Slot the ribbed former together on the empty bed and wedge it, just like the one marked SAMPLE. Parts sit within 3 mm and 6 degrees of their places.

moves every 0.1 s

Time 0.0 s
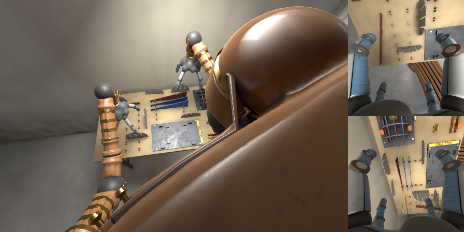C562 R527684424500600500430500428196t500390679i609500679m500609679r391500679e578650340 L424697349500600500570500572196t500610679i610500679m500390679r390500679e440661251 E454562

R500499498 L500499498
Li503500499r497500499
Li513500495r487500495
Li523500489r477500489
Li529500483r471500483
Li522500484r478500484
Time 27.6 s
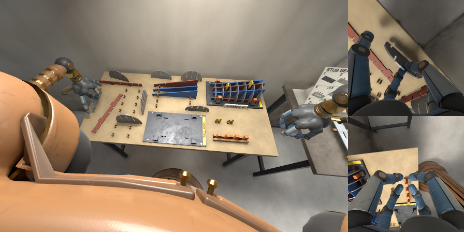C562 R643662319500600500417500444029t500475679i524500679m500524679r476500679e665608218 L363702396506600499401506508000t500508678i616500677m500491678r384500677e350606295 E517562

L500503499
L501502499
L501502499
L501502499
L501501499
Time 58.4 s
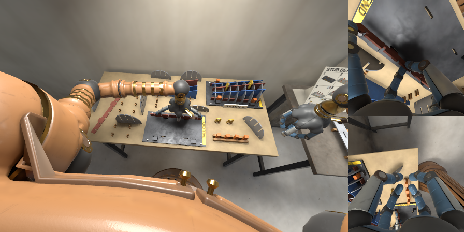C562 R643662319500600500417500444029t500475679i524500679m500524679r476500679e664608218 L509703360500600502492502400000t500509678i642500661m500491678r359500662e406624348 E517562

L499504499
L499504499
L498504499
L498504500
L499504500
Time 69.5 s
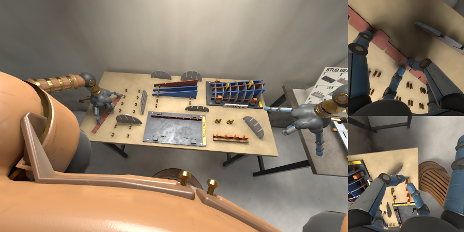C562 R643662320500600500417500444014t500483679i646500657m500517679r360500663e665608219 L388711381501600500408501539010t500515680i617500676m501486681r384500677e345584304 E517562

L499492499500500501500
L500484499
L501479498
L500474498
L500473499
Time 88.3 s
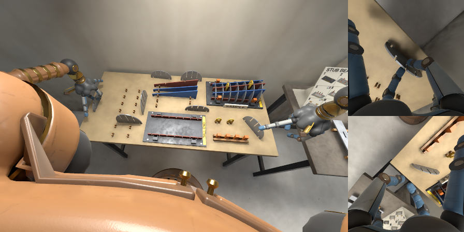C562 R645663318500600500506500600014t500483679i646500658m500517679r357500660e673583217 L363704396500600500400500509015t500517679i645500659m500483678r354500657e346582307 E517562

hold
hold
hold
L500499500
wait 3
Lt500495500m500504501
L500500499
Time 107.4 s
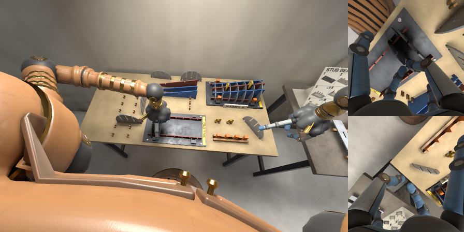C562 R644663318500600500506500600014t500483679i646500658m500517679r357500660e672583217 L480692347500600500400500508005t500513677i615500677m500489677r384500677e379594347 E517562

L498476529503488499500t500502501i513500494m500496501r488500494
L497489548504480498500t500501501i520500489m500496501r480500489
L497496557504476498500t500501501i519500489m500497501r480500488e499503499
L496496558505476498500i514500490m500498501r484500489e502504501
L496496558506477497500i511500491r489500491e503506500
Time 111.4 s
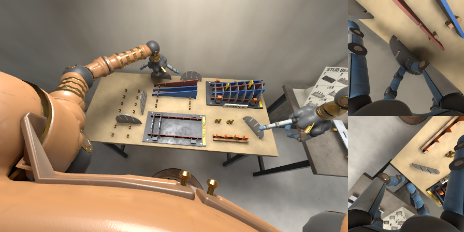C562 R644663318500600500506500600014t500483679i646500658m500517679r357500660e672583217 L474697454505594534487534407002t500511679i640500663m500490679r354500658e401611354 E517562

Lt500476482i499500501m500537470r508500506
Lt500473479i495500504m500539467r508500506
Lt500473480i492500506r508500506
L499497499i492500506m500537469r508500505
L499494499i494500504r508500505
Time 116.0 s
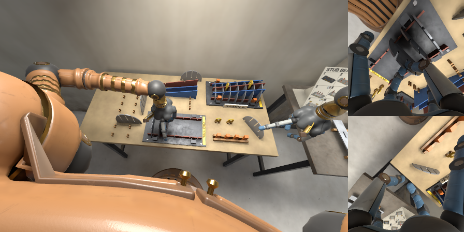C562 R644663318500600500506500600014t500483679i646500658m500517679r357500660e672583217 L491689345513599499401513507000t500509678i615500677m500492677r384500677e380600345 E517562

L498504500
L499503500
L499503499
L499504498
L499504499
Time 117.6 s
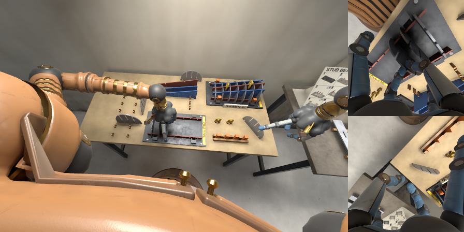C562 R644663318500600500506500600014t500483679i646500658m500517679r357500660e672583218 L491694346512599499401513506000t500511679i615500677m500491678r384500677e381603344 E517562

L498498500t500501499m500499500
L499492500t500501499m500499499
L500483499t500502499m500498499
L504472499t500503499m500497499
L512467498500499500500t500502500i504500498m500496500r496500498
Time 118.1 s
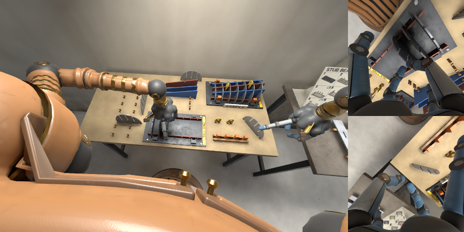C562 R644663318500600500506500600014t500483679i646500658m500517679r357500660e672583217 L493685346513599499401513506007t500514677i615500677m501488677r384500677e381600346 E517562

L532477499499496501500t500502501i516500492m500496501r484500491
L551491499499494502500i521500489r483500490
L560498499499494502500t500501501i519500488m500498501r484500490e566515531
L561498498500494501500i513500490r486500490e566512526
L559497497500493501500i510500492r489500492e566511521
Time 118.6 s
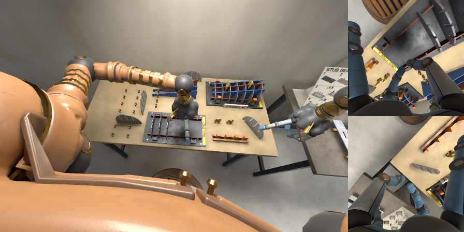C562 R644664318500600500506500600014t500483679i646500658m500517679r357500660e672583217 L521681345509600498401509495012t500516679i640500662m501484678r361500663e408605360 E517562

L558497497500493501500t500501500m499499501r492500493e566510516
L558497498500494501500i504500497r495500496e565508512
L558497498501494501500e564505508
L559497499501493500500e563503504
L559497499500493500500e562500501
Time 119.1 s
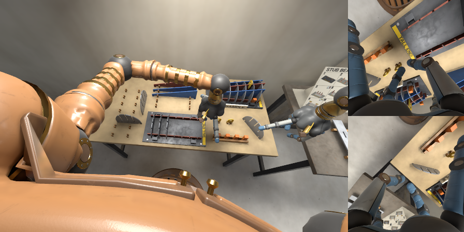C562 R644663318500600500506500600014t500483679i646500658m500517679r357500660e672583217 L554680345506600499402506482014t500517679i645500659m500483679r354500657e444608366 E517562

L558498498500493500500i502500498e562498498
L558497499501494500500e562496494
L559497499501494500500e561494491
L559497499501493500500e561493487
L558497499501493500500e560492484
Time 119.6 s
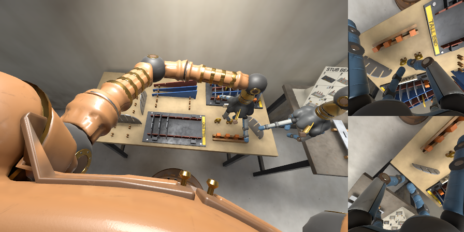C562 R644663318500600500506500600014t500483679i646500658m500517679r357500660e671583217 L587679344503600498405502469014t500517679i644500659m500483679r354500658e478605362 E517562

L558496500501493500500e560489480
L559496500501494500500e560488475
Ri500501500 L560495499501493499500i504497496e561487470
Ri503502497 L557494498501492500500i505498495e560484466
L551496500501493500500i505500496e556486462
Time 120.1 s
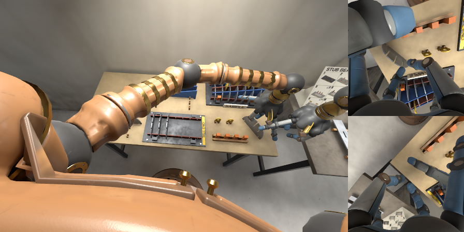C562 R643663318499600500506500600014t500483679i645500659m500517679r357500660e671583217 L618678344500600498409499458014t500517679i642500661m500483679r354500658e511598348 E517562

Ri502500498 L537503500e543491466
L522509501502498499500i504500497
L510511503
Ri505499496 L503511503
Ri508499494 L500509503503495503500i499500501
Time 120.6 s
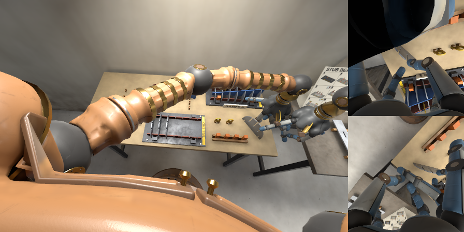C562 R645665318501600499507501600014t500483679i636501666m500517679r357500660e671584218 L628681343504600496409502458014t500517679i646500658m500483679r354500658e521597340 E517562

Ri510499492
Ri512498489
Ri515498487 L499505502
Ri515498487
R497494498i515499486
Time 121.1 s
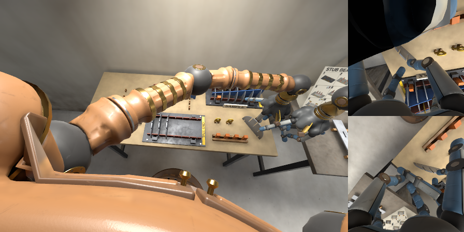C562 R645665318502600499507501600014t500483679i637500665m500517679r357500660e671583218 L628681343505600496409503458014t500517679i646500658m500483679r354500658e520598340 E517562

R502495497i514499487
R507496495i515499486
R510496493i517499484
R510493484i514500485
R508490474
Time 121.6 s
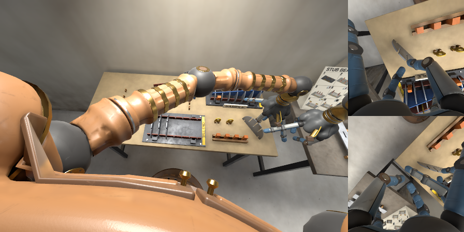C562 R650663312501600500506500600014t500483679i655499648m500517679r357500660e670583212 L628683344501600498411500455014t500517679i646500658m500483679r354500658e523597337 E517562

R505486466i499501501
R502485462i494501506e493490464
R498486459i494501506e491489461
R496489457i497500503e488491458
R494492458e486494459
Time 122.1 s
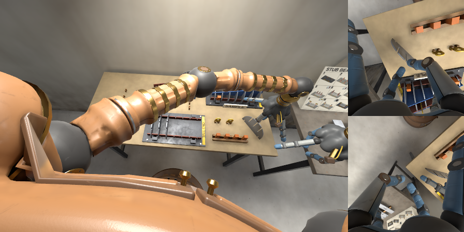C562 R651657291500600501506499600014t500483679i645500659m500517679r357500660e665578190 L628683345500600500411500454014t500517679i646500658m500483679r354500658e524597337 E517562

R493495461e486493465
R494497471i502500498e489496475
R496498482
R497499492
R499500497
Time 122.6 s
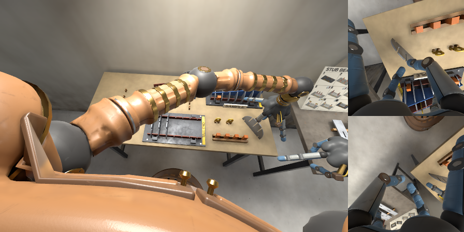C562 R649656280500600501506499600014t500483679i644500659m500517679r357500660e660576177 L628682345500600500411500454014t500517679i646500658m500483679r354500658e524597337 E517562

hold
hold
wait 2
R498498499
R497498500
hold
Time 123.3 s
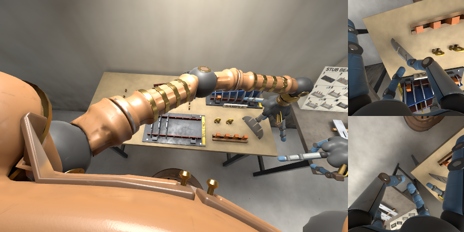C562 R649656280500600500506500600014t500483679i644500659m500517679r357500660e660575177 L628682345500600500411500454014t500517679i646500658m500483679r354500658e524597337 E517562

hold
hold
L499506500
L500514500
L500521500
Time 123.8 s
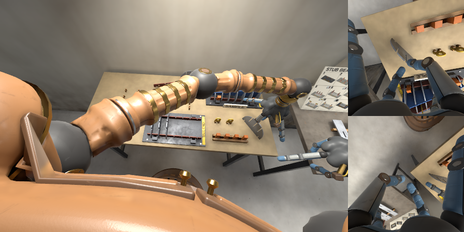C562 R649656280500600500506500600014t500483679i644500659m500517679r357500660e660575177 L628686345500600499411500454014t500517679i646500658m500483679r354500658e525598335 E517562

L499523499
L498521499
L499514499501500499500
L498506499
hold
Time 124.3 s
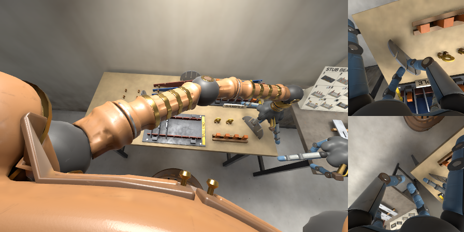C562 R649656280500600500506500600014t500483679i644500659m500517679r357500660e660575177 L628695345500600500411500454014t500517679i646500658m500483679r354500658e526602331 E517562

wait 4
L498498499
hold
hold
hold
L498499499t500495500m500506500
L498500500
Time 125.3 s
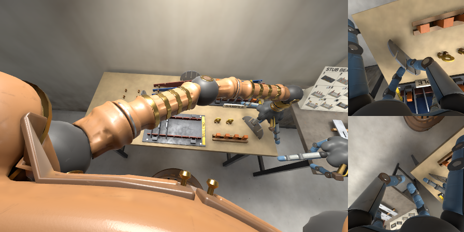C562 R649656280500600500506500600014t500483679i644500659m500517679r357500660e660575177 L628695345500600500411500454012t500516679i646500658m500484680r354500658e526602332 E517562

Lt500495500m500506499
Lt500495500m500507499
Lt500495500
Lt500491494i498500501m500515490r503500502
Lt500481485i495500504m500530476r506500505
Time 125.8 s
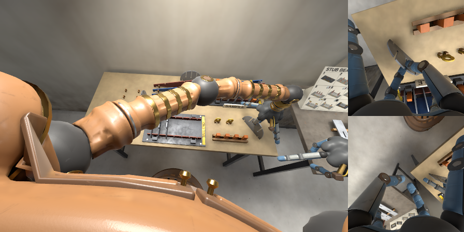C562 R649656280500600500506500600014t500483679i644500659m500517679r357500660e660575177 L628695345500600500411500454001t500510680i646500658m500490680r354500658e526602332 E517562

Lt500473478i492500506m500540464r508500506
Li492500506m500538467r508500506
Li492500506r508500506
L498496499i492500505r508500505
L498493499t500474481i492500505r508500505
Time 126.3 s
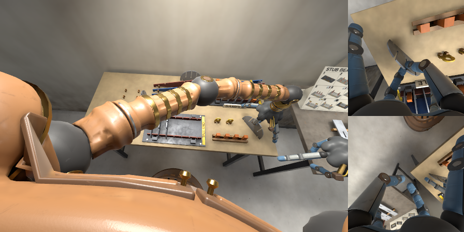C562 R649656280500600500506500600014t500483679i644500659m500517679r357500660e660575177 L628696345500600500411500454000t500509677i633500667m500492678r367500667e526602332 E517562

L498486499i492500505r508500505
L498478499i492500505r508500505e502488505
L498462499i492500505r509500505
L495451500i491500504r509500504
L480461500500503500500i492500504r507500503
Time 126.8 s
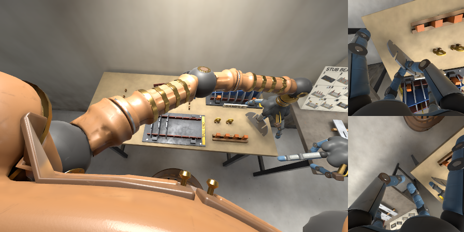C562 R649656280500600500506500600014t500483679i644500659m500517679r357500660e660575177 L627681345501600501411501454000t500509677i621500675m500492678r380500675e522596338 E517562

L463478499500505501500e469499529
L451489500499506501500e460505532
L443494500499507501500e451508532
L436497500499508501500e447510530
L435498500499508501500e445511525
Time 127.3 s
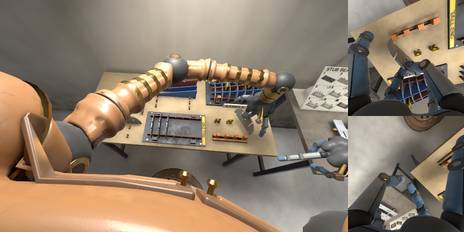C562 R649656280500600500506500600014t500483679i644500659m500517679r357500660e660575176 L602675345501600501406502465000t500509677i616500677m500492678r384500676e496599357 E517562

L435499499499508501500e446510521
L435499499499508502500e446507518
L435499499499508502500e446507514
L435499500499508502500e444505511
L434499500499508502500e443504508
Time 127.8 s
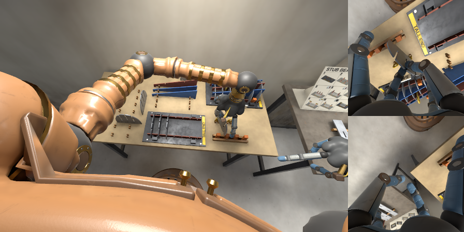C562 R649656280500600500506500600014t500483679i644500659m500517679r357500660e660575176 L567675345501600501402502480000t500509677i615500677m500492678r384500676e464604366 E517562

L434499499499508501500e442500506
L435499499499508501500e442498503
L435498500499508502500e442498499
L435498499499508502500e441496496
L435499499499508501500e439492493
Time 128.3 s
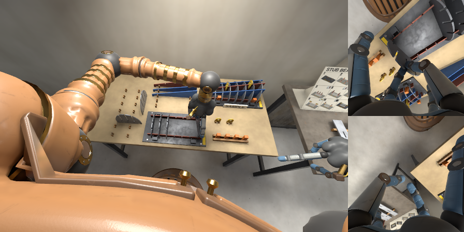C562 R650656280500600500506500600014t500483679i644500659m500517679r357500660e660575176 L532675345501600501400501495000t500509677i615500677m499492678r384500676e430604367 E517562

L436499500499508501500e439490489
L437498500499508501500e440488485
L447503500499506501500e451490485
L466514500500504501500
L484518499
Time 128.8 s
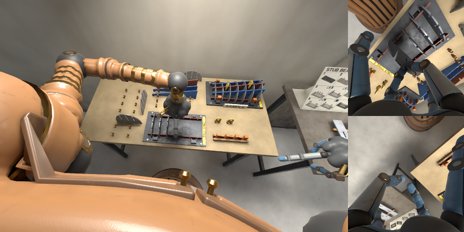C562 R650655280500600500506500600014t500483679i644500659m500517679r357500660e661575176 L505678345501600500400501507000t500509677i615500677m499492678r384500676e401600359 E517562

R500499499 L495514499
L499507500
hold
L498498499
hold
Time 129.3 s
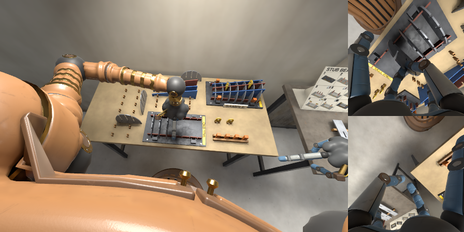C562 R650655280500600500506500600014t500483679i644500659m500517679r357500660e661575176 L503682345500600500400500508000t500509677i615500677m499492678r384500676e400601358 E517562

hold
L499499500
L500501500499500500500
L500502500
L499503500499501499500
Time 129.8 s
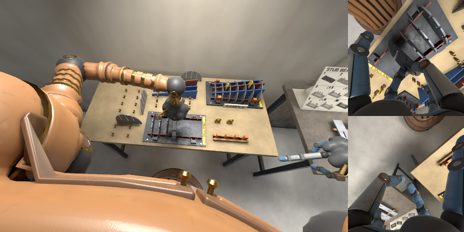C562 R650655280500600500506500600014t500483679i644500659m500517679r357500660e661575176 L503683345500600499400500508000t500509677i615500677m499492678r384500676e400602358 E517562

L498503500
L498503499
L499503499
L499504499
L499504499
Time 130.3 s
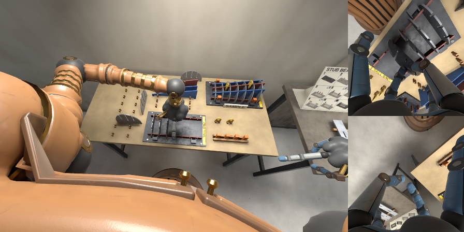C562 R650655280500600500506500600014t500483679i644500659m500517679r357500660e661575176 L503686345501600499400501509000t500509677i615500677m499492678r384500676e400603357 E517562

L499503499
L499503499
L499503499
L499503499
L499503500
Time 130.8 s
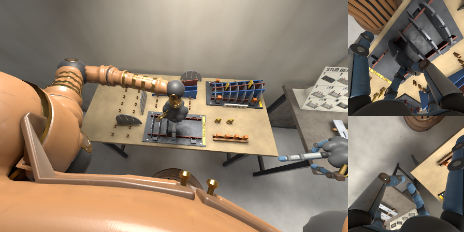C562 R650655280500600500506500600014t500483679i644500659m500517679r357500660e661575176 L503689345501600499400501509000t500509677i615500677m499492678r384500676e400605356 E517562

L498503500500499500500
L498504499
L499504499
L499503499
L499503499
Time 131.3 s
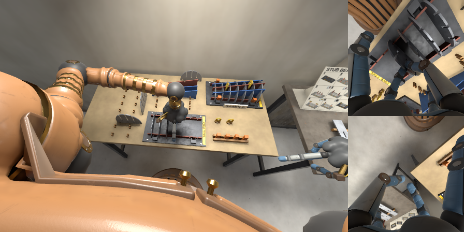C562 R650655280500600500506500600014t500483679i644500659m500517679r357500660e661575176 L503692345501600499400501508000t500509677i615500677m499492678r384500676e400606356 E517562

L498503499
L498502500
hold
hold
L499501500t500478485m500532475
L499502500t500491495m500513492
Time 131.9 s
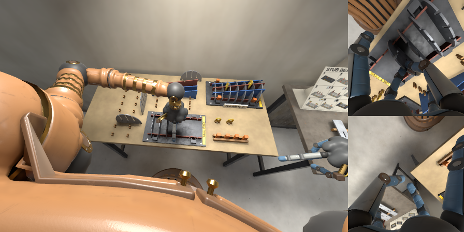C562 R650655280500600500506500600014t500483679i644500659m500517679r357500660e661575177 L503693346501600499400501508000t500510678i615500677m500492678r384500676e400607356 E517562

Lt500501500m500499500
L498500499t500501500
L498493499t500502500m500499500
L499484500t500502499m500499499
L500473503500499500500t500504499i502500499m500497499r498500499
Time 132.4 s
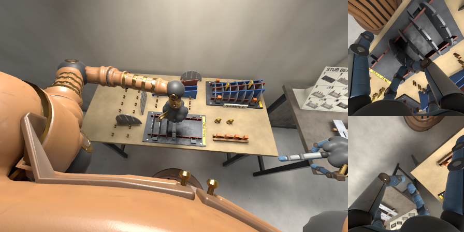C562 R650655280500600500506500600014t500483679i644500659m500517679r357500660e661575176 L503688346501600499400501508005t500513677i615500677m500489678r384500676e400605356 E517562

L502467510500495500500t500503500m500496499
L508475528501487500500i511500494r489500495
L514489546502480500500t500501501i517500491m500497501r484500491e513498507
L516496554503476499500i517500490m500498501r483500490e516500507
L516496555504475499500i516500489m500498501r485500490e518502507
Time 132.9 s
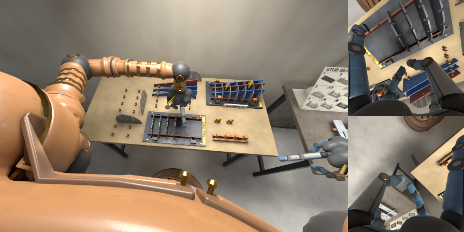C562 R650655280500600500506500600014t500483679i644500659m500517679r357500660e661575176 L510679367501600502403501476012t500516678i634500667m500485678r366500667e404602360 E517562

L516496555504475499500i513500490r488500492e520503507
L516496555504475498500r491500493e522501508
L516495555504475498500t500501501i505500496e523501508
L516495555504476497500e525501508
L516496555504476497500i501500499r499500499e527500508
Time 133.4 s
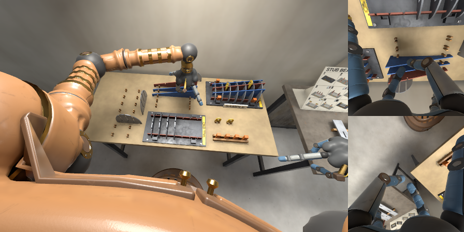C562 R650655280500600500506500600014t500483679i644500659m500517679r357500660e661575176 L519677397501600507425506435014t500517679i646500658m500484678r355500658e416603364 E517562

L516496556505475497500r499500499e529499508
L517496556505475497500e532498508
L516495555505476497500i502500498e534496508
L516495555504476496500i503500497e535495507
L516495555505476496500e539494507
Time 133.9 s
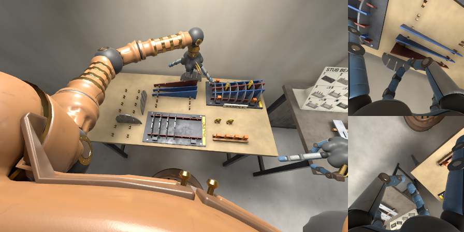C562 R650656280500600500506500600014t500483679i644500659m500517679r357500660e660575176 L528675425501599512458512410014t500517679i643500660m500484678r354500658e434601368 E517562

L515496553505477496500e540492506
L514497548505479496500i504500496e539492504
L510503535504484497500e532496501
L505509521503490498500
L501510510
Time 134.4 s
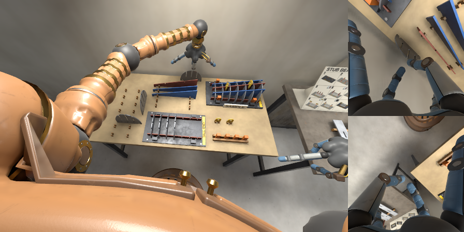C562 R649655280500600500506500600014t500483679i644500659m500517679r357500660e660575176 L535677448501599517492517402014t500517679i643500660m500484678r354500658e452598370 E517562

L499507502
L498504499
hold
hold
hold
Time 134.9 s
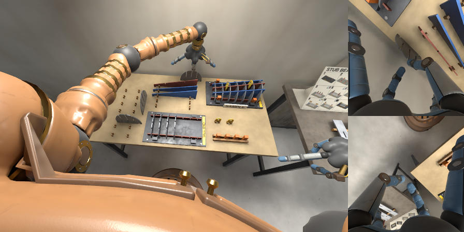C562 R650655280500600500506500600014t500483679i644500659m500517679r357500660e660575176 L535678448502598518492519402014t500517679i643500660m500484678r354500658e452599369 E517562

L498506499
L497514499501500500500
L497521499
L498523499
L498520499
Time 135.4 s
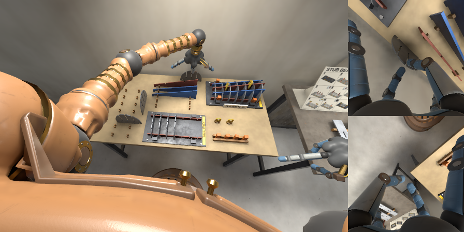C562 R650655280500600500506500600014t500483679i644500659m500517679r357500660e660575176 L534688448501598519492519402014t500517679i643500660m500484678r354500658e454603368 E517562

L499513499
L499506499
hold
hold
hold
Lt500494500i503500497m500504501
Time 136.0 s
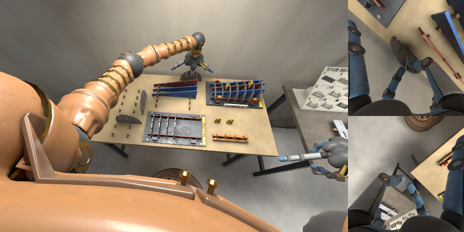C562 R650655280500600500506500600014t500483679i644500659m500517679r357500660e660575176 L534691448501598519492519402014t500517679i643500660m500484678r354500658e454605367 E517562

L499500499
Lt500494499m500505500
Lt500494499i503500497m500506499
Lt500494500m500506500
Lt500495497i503500497m500508495r501500500
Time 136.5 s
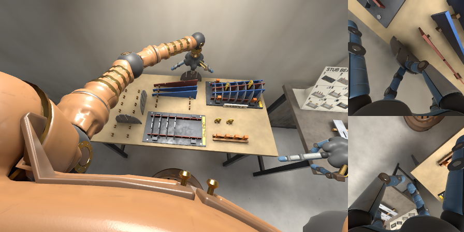C562 R650655280500600500506500600014t500483679i644500659m500517679r357500660e660575176 L534691448501598519492519402002t500510679i642500661m500488680r354500658e454605367 E517562

Lt500486489i500500499m500525482r504500504
Lt500476480i497500502m500538468r508500506
Lt500473479i494500504m500539466r508500506
Li495500504m500538467r508500506
L498496499i497500502m500538468r508500506
